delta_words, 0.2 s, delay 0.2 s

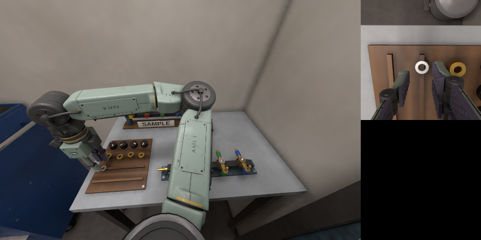R -305 413 244, 1 100 0, -7 0 100, 29. Base. Camera 467, 0 64 77, 100 0 0

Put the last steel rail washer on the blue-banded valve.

R left 3 down 7 away 1 tipaway 0 B500500500
